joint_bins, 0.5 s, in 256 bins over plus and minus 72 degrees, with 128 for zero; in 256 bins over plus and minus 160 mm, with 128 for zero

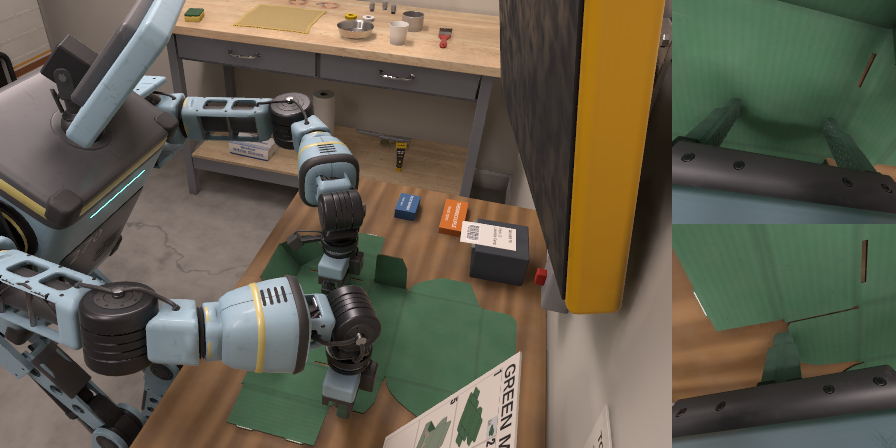R joints 127 16 -105 50 102 -85 31, 671 -180 12, -1 -2 -100, -3 100 -2, 0. L joints 127 16 -99 76 96 -84 59, 585 67 15, 1 0 -100, 0 100 0, 100. Torso joints 344. Base. Camera 803 -720 803, -22 77 -60, 95 30 3

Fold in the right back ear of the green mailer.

132 132 129 129 135 127 125 1 128 128 128 128 128 128 128 232 127 128 128 128
